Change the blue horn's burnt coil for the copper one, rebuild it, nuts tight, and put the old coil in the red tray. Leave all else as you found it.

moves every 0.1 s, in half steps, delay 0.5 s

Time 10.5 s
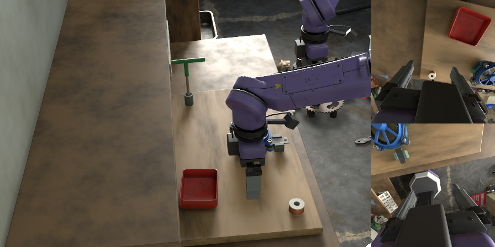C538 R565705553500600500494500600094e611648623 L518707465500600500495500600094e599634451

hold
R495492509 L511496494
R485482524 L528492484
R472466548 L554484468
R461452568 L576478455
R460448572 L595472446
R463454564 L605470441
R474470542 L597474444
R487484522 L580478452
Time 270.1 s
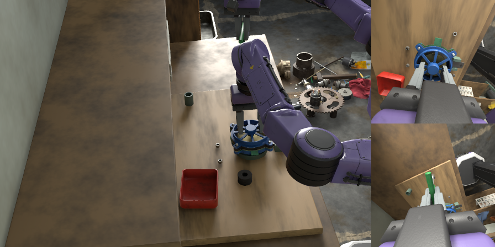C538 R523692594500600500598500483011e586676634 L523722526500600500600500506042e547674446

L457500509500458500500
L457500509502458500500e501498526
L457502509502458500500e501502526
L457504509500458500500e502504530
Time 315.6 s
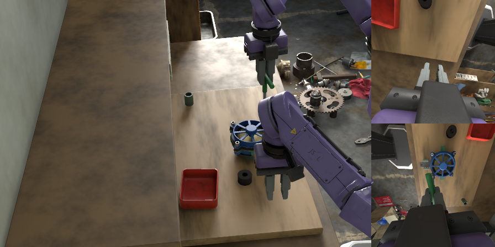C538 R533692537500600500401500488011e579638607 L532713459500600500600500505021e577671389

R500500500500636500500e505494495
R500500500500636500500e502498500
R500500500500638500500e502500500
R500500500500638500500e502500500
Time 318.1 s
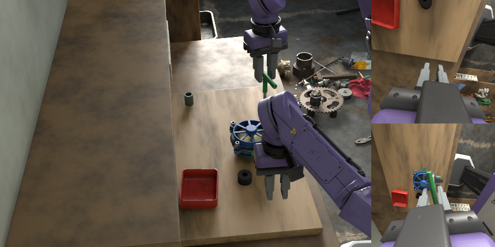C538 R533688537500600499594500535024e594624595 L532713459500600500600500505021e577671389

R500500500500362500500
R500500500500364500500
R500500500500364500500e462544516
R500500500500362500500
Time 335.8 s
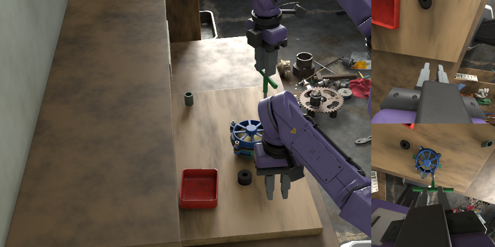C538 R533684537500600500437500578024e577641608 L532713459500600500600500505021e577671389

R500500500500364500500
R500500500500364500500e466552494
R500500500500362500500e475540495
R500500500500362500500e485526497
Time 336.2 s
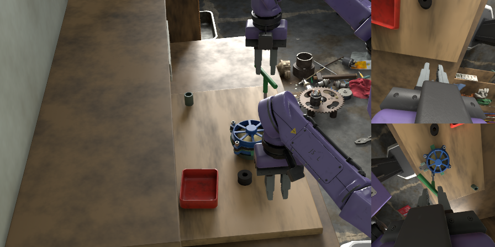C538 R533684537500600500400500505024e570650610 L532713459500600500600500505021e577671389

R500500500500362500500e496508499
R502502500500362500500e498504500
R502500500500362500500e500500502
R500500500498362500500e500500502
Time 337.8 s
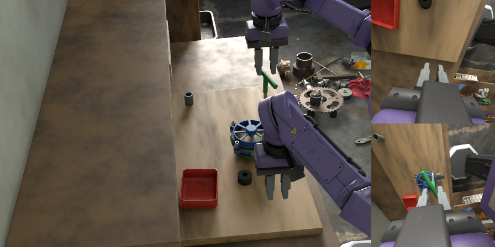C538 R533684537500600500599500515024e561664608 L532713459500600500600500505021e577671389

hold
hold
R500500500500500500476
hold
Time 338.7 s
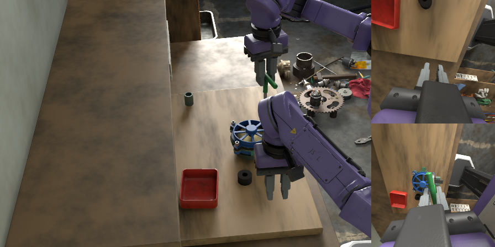C538 R533692537500600500594500534011e559672609 L532713459500600500600500505021e577671389

R500500500500628500500e523456512
R500500500500634500500
R500500500500634500500
R500500500502634500500e525450505
R500500500502634498500
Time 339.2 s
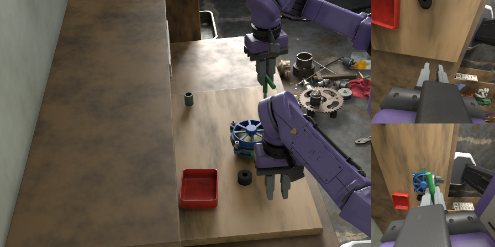C538 R533692537500600500598500521011e559671609 L532713459500600500600500505021e577671389

R500500500502634498500
R500500500500634498500e528452496
R500500500500634498500
R500500500500634498500
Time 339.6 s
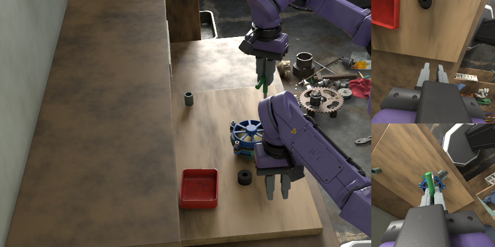C538 R533692537499600499584500445011e564663611 L532713459500600500600500505021e577671389

R500500500500612498500
R500500500502568498500
hold
R500500500500508498500
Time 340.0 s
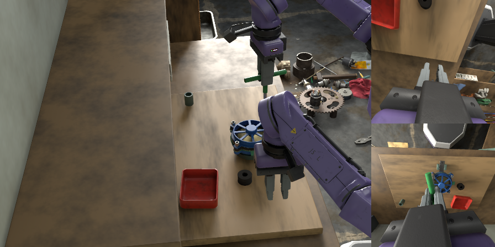C538 R533692537499600500518500402011e569654612 L532713459500600500600500505021e577671389

hold
hold
hold
R500500500500478498500e490514502
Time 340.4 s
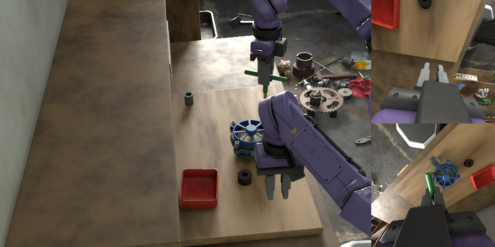C538 R533692537499600500453500412011e573647610 L532713459500600500600500505021e577671389

R500500500500456498500
R500500500500456498500
R500498500
R502490500
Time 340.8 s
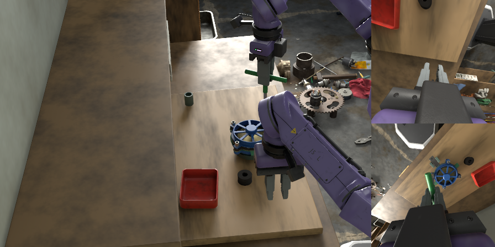C538 R533692537499600500451500413011e573647610 L532713459500600500600500505021e577671389

R502482500
R502474500
R502474500
R502482500
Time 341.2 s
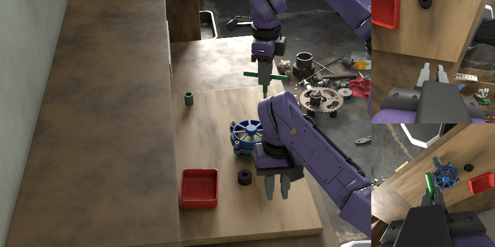C538 R533692537500600500470500405011e572649611 L532713459500600500600500505021e577671389

hold
R500496500
hold
hold
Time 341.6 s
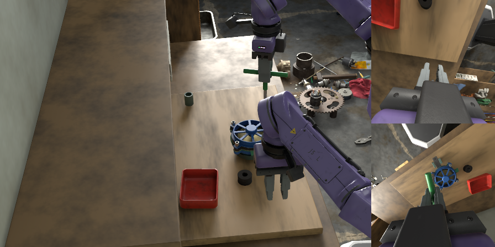C538 R533689537500600500471500404011e572648610 L532713459500600500600500505021e577671389

hold
hold
R495486493502496502500
R490474482504492501500
R477468456509482504500
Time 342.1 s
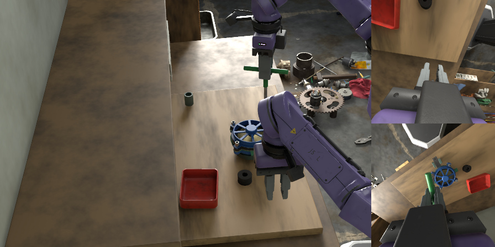C538 R533687537500600500471500404011e573647610 L532713459500600500600500505021e577671389

R466474431513474506500e463480416
R458486412516468509500e453486397
R455496407518466511500e454494391
R455504409518464511500
R460508414516464511500
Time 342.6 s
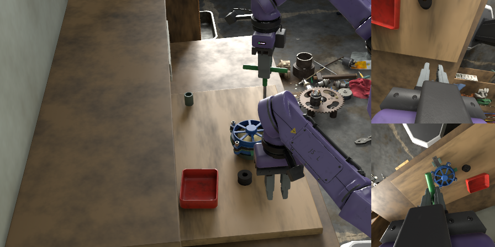C538 R533685536500600501472501404011e572646608 L532713459500600500600500505021e577671389

R467512427512470510500
R477514445510476510500
R486510468
hold
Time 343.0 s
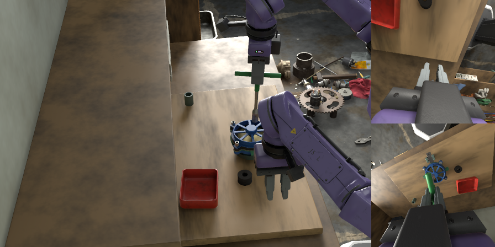C538 R526682523495599510489510401011e565643592 L532713459500600500600500505021e577671389

hold
hold
hold
R500512500
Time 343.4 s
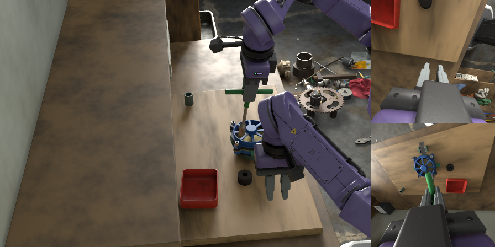C538 R520684510487598517507518402011e561644576 L532713459500600500600500505021e577671389

R500524502
R500532502
R500526502
R498516502
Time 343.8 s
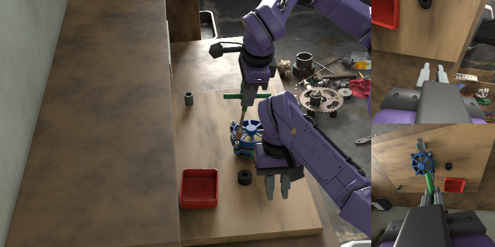C538 R519685508485597518509520402011e560644574 L532713459500600500600500505021e577671389

R497506505
R494502509
R489502515500500498500
R486502521495500495500e492516520
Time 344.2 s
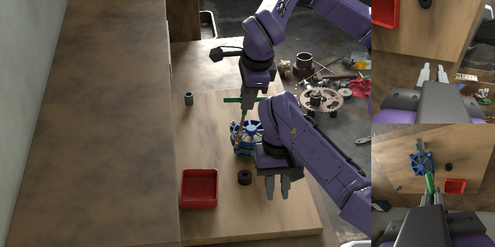C538 R519688508485597518509520402011e559646575 L532713459500600500600500505021e577671389

R482500524488500492500
R481496526484500489500
R481496528481500487500
R482496524481500487500
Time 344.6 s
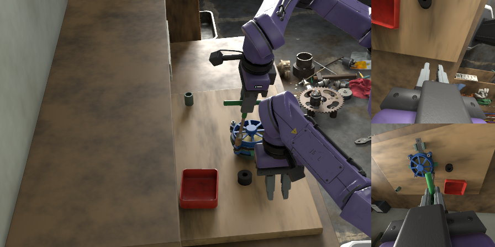C538 R519690508485597518509519402011e559646576 L532713459500600500600500505021e577671389

R486498521484500489500
R490498512488500492500
R495500507493500495500
hold
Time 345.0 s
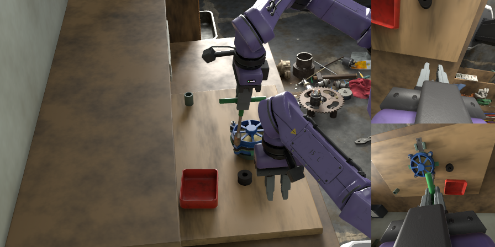C538 R516690512490599511510512401011e557650580 L532713459500600500600500505021e577671389

hold
hold
R500504500502500500500
R500510500502508500500
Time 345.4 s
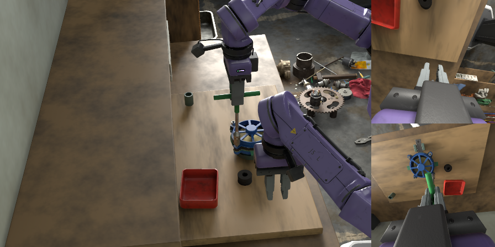C538 R514690515498600501511501401011e556653586 L532713459500600500600500505021e577671389

R500510500502546498500
R500506500502588500500e515472495
R500500502502620500500
R502500502502630500500
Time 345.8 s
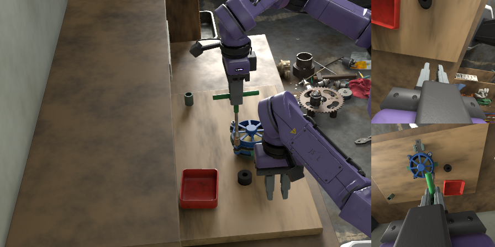C538 R514690516499600499510499401011e556654586 L532713459500600500600500505021e577671389

R500498502502634500500e530452486
R500498500502634500500
R500498500502634500500
R500498500502634502500e534454477
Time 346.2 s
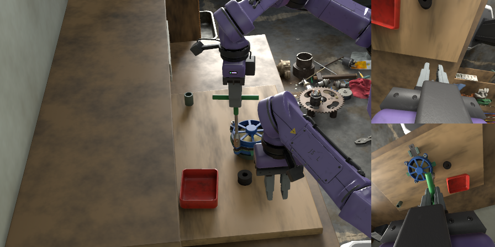C538 R513692516500600500478500402011e557652586 L532713459500600500600500505021e577671389

R500498500502634502500
R500498500502634502500
R498498502500634502500
R500498502500632502500e537464468
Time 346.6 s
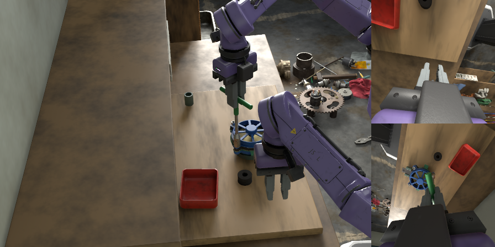C538 R514692516500600500415500448011e562644584 L532713459500600500600500505021e577671389

R500498502502632502500
R498498500502632502500
R498498500502634502500e536470456
R498498500502634502500
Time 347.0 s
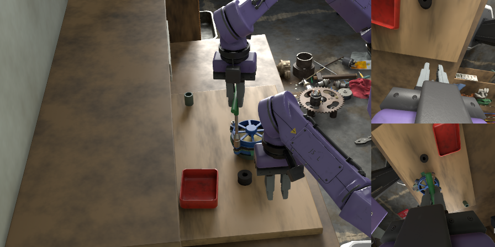C538 R514692516501600500404501527011e568636579 L532713459500600500600500505021e577671389

R498498502503634504500
R498498502503634504500
R498498502503634504500
R498498502503634504500e535486450
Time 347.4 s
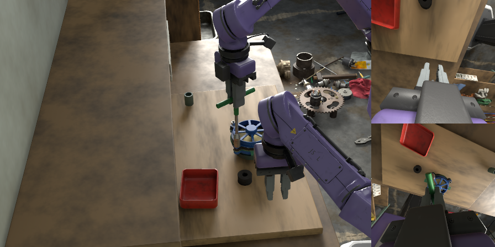C538 R514692516501600500452501588011e574630573 L532713459500600500600500505021e577671389

R498498502503634504500
R498498502502626502500e519496472
R498498502502588502500
R498498502502544502500
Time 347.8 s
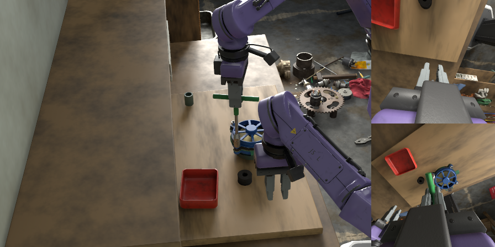C538 R514692515501600499531500595011e580626565 L532713459500600500600500505021e577671389

hold
hold
hold
R498500502502500502513
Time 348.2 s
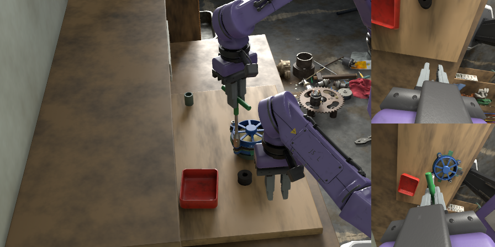C538 R514692515501600499590500544011e585624557 L532713459500600500600500505021e577671389

hold
R500500500
hold
R502484500
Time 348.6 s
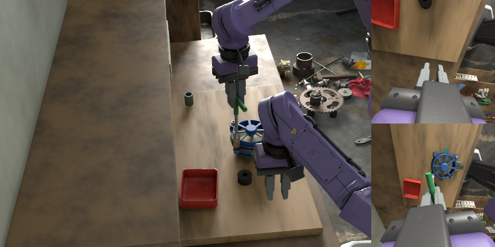C538 R514692515501600499594500534011e586624557 L532713459500600500600500505021e577671389

R502458500
R500446500500474500500
R502462500500430500500
R500486500500388500500
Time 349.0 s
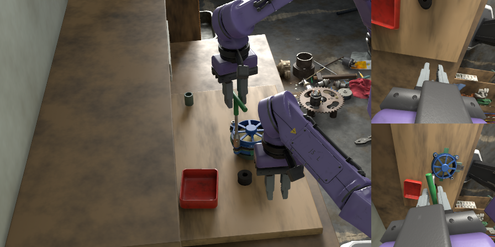C538 R513692516500600499594500533024e586624556 L532713459500600500600500505021e577671389

R500498500500368500500e466510554
R498500502500362500500
R500500502500362500500
R500500502500362500500
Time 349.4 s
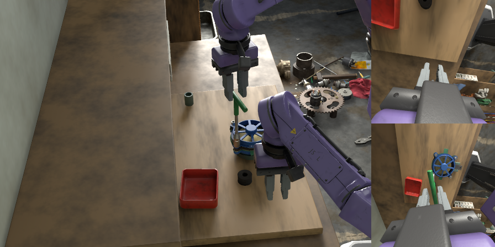C538 R514685516500600500591500541024e587624557 L532713459500600500600500505021e577671389

R502500500500362500500
R500500500500362500500e460530543
R500500500500362500500
R500500500500362500500
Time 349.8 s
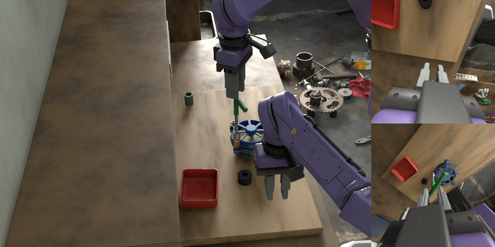C538 R513684516500600500536500593024e581625565 L532713459500600500600500505021e577671389

R500500500500362500500e462538532
R502500500500362500500
R500500500500364500500
R500500500500364500500e462544524
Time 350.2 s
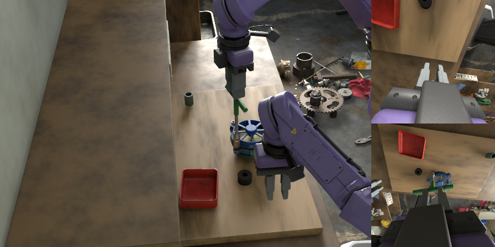C538 R514684516500600500455500589024e576629572 L532713459500600500600500505021e577671389

R500502500500362500500
R500500500500362500500
R500500500500362500500e466548515
R500500500500362500500
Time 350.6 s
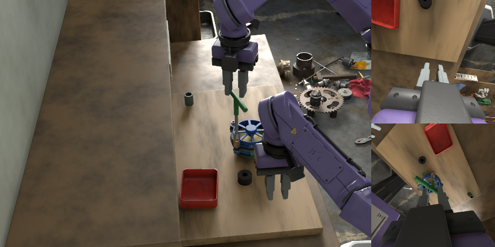C538 R514684516500600500403500526024e569635579 L532713459500600500600500505021e577672389

R500500500500362500500
R500502500500362500500e470552504
R500500500500362500500
R502500500500362500500
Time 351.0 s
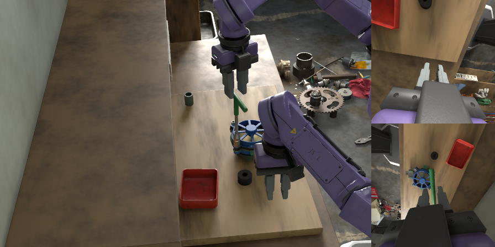C538 R514684516500600500411500455024e562643582 L532713459500600500600500505021e577671389

R500500500500362500500
R502500500498364500500e483534497
R500500500498364500500e492518500
R500500500498362500500e498506500
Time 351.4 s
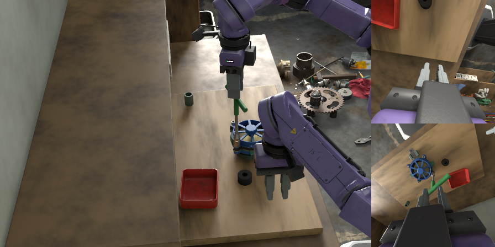C538 R513684516500600500484500401024e557651584 L532713459500600500600500505021e577671389

R500500500500362500500
R502500500500362500500
R502500500500362500500
R500516500500386500500
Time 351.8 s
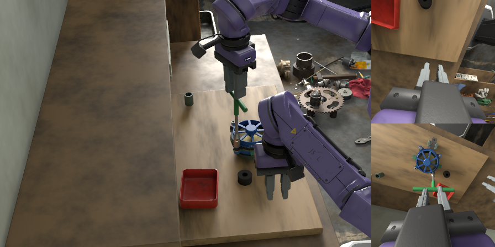C538 R514684516500600500563500422024e553659583 L532713459500600500600500505021e577671389

R500544500500432500500
R500556500500474500500
hold
hold
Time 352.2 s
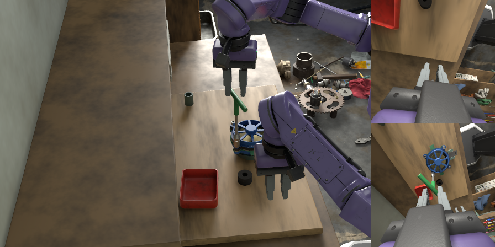C538 R514684516500600500600500494024e552662583 L532713459500600500600500505021e577672389

R500502502
hold
R500500500
R500500500500500500476
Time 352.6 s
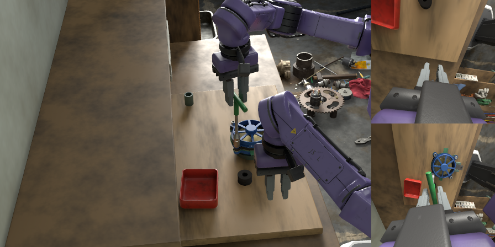C538 R514691516500600500594500534024e549671583 L532713459500600500600500505021e577671389

hold
hold
hold
R500500500500524500500
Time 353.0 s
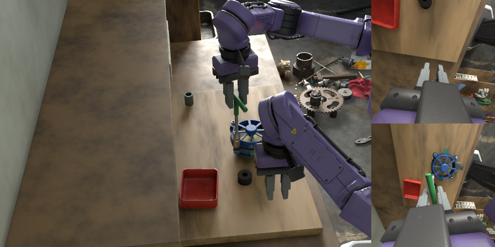C538 R514692516500600500594500534024e549672583 L532713459500600500600500505021e577671389

R500500500500570500500e505480507
R500500500500612500500
R500500500500632500500
R500500500500636500500e519448513
R500500500500638500500
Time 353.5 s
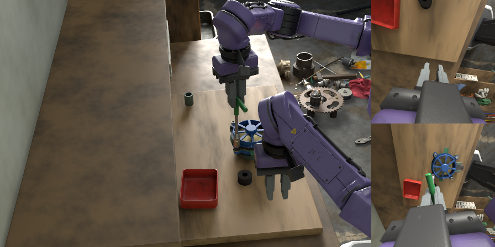C538 R514692516500600500594500534011e549672583 L532713459500600500600500505021e577671389

R500500500502638500500e521450504
R500500500502638500500
R498500500502638500500
R498500502502638500500e526448497
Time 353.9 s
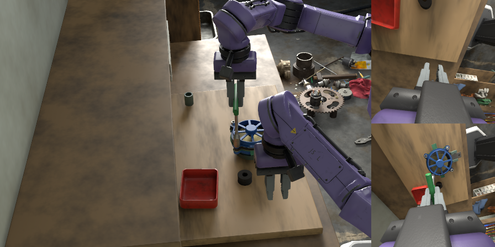C538 R514692516500600500598500481011e550667585 L532713459500600500600500505021e577671389

R498500502502638500500
R500500502502638502500
R500500502502638502500e530450486
R500500500502638502500
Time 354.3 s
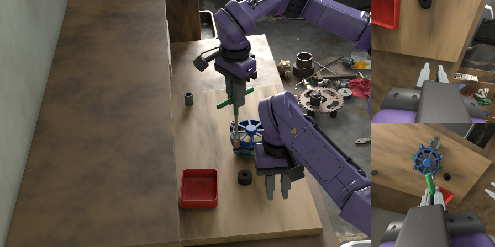C538 R514692516500600500552500415011e554658586 L532713459500600500600500505021e577671389

R498500502502638500500
R498500502502638500500e532452475
R498500502502636500500
R500500502504636499500
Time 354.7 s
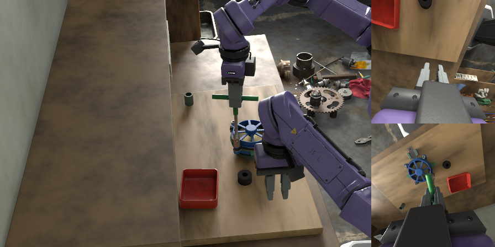C538 R514692516500600499471499404011e559649585 L532713459500600500600500505021e577671389

R500500502504638499500e536458464
R500500502504638499500
R500500502502638500500
R500500502502638500500
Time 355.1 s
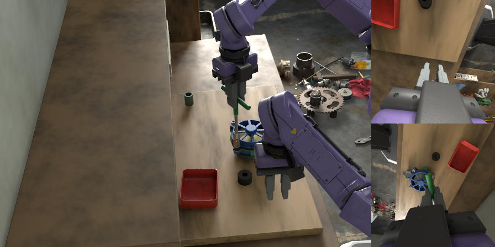C538 R514692516500600499409500458011e565640582 L532713459500600500600500505021e577671389

R500500502502638500500e538472454
R500500500504638499500
R500500500502636500500
R500500500502638500500
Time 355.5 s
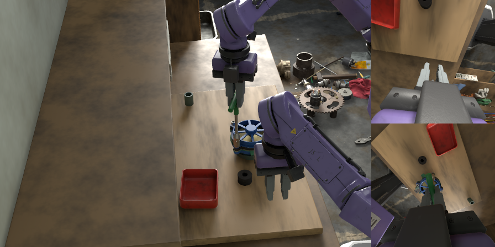C538 R514692516500600499408501539011e571633577 L532713459500600500600500505021e577671389

R502500502502638500500e533484451
R502500502502638500500
R500500500502636500500e526492458
R500500500500638500500e517496472
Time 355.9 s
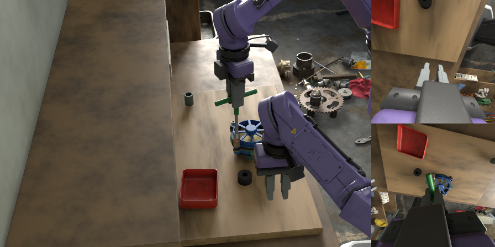C538 R513692516500600499467501595011e577628570 L532713459500600500600500505021e577671389

R500500500500612500500e505498493
R500500500500568500500
hold
R500500500500506500500
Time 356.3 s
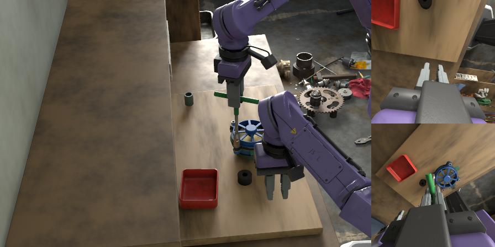C538 R514692516500600499548500587011e583624561 L532713459500600500600500505021e577671389

hold
hold
R500500500500500500513
hold
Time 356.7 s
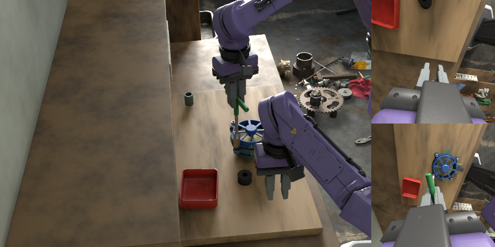C538 R514692516500600500593500537011e585624557 L532713459500600500600500505021e577671389

hold
hold
R500484500
R500456500
